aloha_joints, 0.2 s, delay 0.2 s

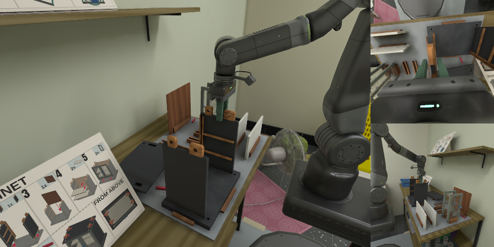R joints -24 13 95 0 71 24, 431 92 267, 1 0 -100, 1 100 0, 26. Torso joints 439. Base. Camera 179 752 614, 46 -75 -48, -86 -51 -2
[-0.417, 0.226, 1.662, -0.006, 1.245, 0.426, 0.23, 0.439, 0.000, 0.000, 0.000]

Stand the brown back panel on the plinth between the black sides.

[-0.318, 0.231, 1.497, 0.003, 1.408, 0.156, 0.27, 0.439, 0.000, 0.000, 0.000]
